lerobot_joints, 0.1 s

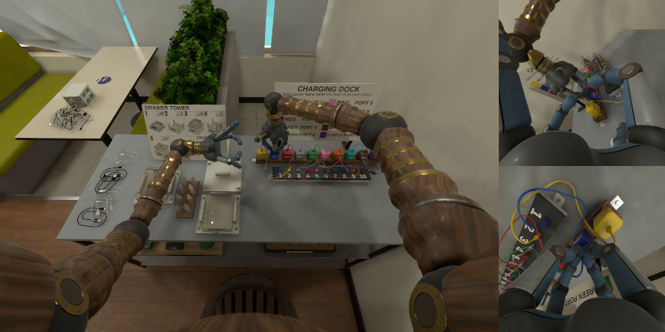R joints 22 75 -101 66 78 -80 53, 787 -134 101, -4 -11 -99, 100 -9 -3, 1, tips 0 -7 178, 11 2 178, -2 14 178, -14 0 180. L joints 41 30 -56 71 115 -80 -1, 699 34 209, 0 -100 0, -100 0 0, 40, tips 0 30 163, 146 0 157, 0 -30 162, -146 0 158. Torso joints 511. Base. Head 0 54. Camera 110 0 886, 58 0 -81, 0 -100 0
{"right_j1.pos": 21.9, "right_j2.pos": 75.2, "right_j3.pos": -101.5, "right_j4.pos": 66.2, "right_j5.pos": 77.6, "right_j6.pos": -79.9, "right_j7.pos": 52.7, "right_grip.pos": 0, "right_thumb_x.pos": 0.0, "right_thumb_y.pos": -6.9, "right_thumb_z.pos": 178.0, "right_index_x.pos": 11.4, "right_index_y.pos": 1.8, "right_index_z.pos": 177.6, "right_middle_x.pos": -1.9, "right_middle_y.pos": 13.6, "right_middle_z.pos": 178.0, "right_ring_x.pos": -13.8, "right_ring_y.pos": -0.5, "right_ring_z.pos": 179.6, "left_j1.pos": 40.8, "left_j2.pos": 30.0, "left_j3.pos": -55.5, "left_j4.pos": 71.3, "left_j5.pos": 114.5, "left_j6.pos": -79.6, "left_j7.pos": -0.8, "left_grip.pos": 21, "left_thumb_x.pos": 0.0, "left_thumb_y.pos": 29.9, "left_thumb_z.pos": 163.0, "left_index_x.pos": 146.2, "left_index_y.pos": -0.3, "left_index_z.pos": 157.5, "left_middle_x.pos": -0.4, "left_middle_y.pos": -29.9, "left_middle_z.pos": 162.5, "left_ring_x.pos": -145.6, "left_ring_y.pos": -0.1, "left_ring_z.pos": 158.0, "t1.pos": 511.1, "forward.pos": 0.0, "left.pos": 0.0, "turn_left.pos": 0.0, "pan.pos": -0.1, "tilt.pos": 54.0}

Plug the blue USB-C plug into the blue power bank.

{"right_j1.pos": 21.7, "right_j2.pos": 74.8, "right_j3.pos": -101.6, "right_j4.pos": 65.7, "right_j5.pos": 77.4, "right_j6.pos": -79.6, "right_j7.pos": 52.5, "right_grip.pos": 0, "right_thumb_x.pos": 0.0, "right_thumb_y.pos": 2.1, "right_thumb_z.pos": 172.9, "right_index_x.pos": -2.2, "right_index_y.pos": 0.4, "right_index_z.pos": 169.8, "right_middle_x.pos": 0.4, "right_middle_y.pos": 0.2, "right_middle_z.pos": 170.7, "right_ring_x.pos": 4.2, "right_ring_y.pos": 0.3, "right_ring_z.pos": 168.9, "left_j1.pos": 40.7, "left_j2.pos": 30.1, "left_j3.pos": -55.5, "left_j4.pos": 71.3, "left_j5.pos": 114.6, "left_j6.pos": -79.6, "left_j7.pos": -0.8, "left_grip.pos": 21, "left_thumb_x.pos": 0.0, "left_thumb_y.pos": 29.9, "left_thumb_z.pos": 162.5, "left_index_x.pos": 146.1, "left_index_y.pos": -0.3, "left_index_z.pos": 157.6, "left_middle_x.pos": -0.4, "left_middle_y.pos": -30.8, "left_middle_z.pos": 162.2, "left_ring_x.pos": -145.5, "left_ring_y.pos": -0.1, "left_ring_z.pos": 158.1, "t1.pos": 510.7, "forward.pos": 0.0, "left.pos": 0.0, "turn_left.pos": 0.0, "pan.pos": -0.1, "tilt.pos": 54.0}
